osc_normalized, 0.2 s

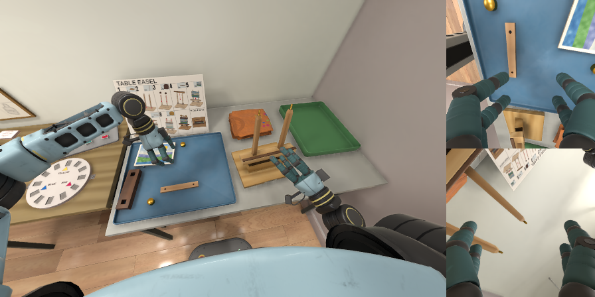R 350 -242 244, 91 40 14, -37 61 70, 112, tips 19 -66 131, 19 66 131, -19 66 131, -19 -66 131. L 459 146 166, -18 -19 -97, 98 1 -19, 61, tips 18 55 131, 19 -23 131, -19 -22 131, -19 55 131. Base. Camera 125 -10 636, 58 -10 -81, -17 -99 0

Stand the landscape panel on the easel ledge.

[0.000, 0.003, 0.001, 0.000, 0.000, 0.000, -1.00, 0.000, 0.000, 0.000, 0.000, 0.000, 0.000, 0.000, 0.000, 0.000, 0.000, 0.000, 0.000, 0.000, 0.002, 0.000, 0.000, 0.000, 0.000, -0.10, 0.000, 0.000, 0.000, 0.000, 0.000, 0.000, 0.000, 0.000, 0.000, 0.000, 0.000, 0.000, 0.039, 0.264, -0.001]
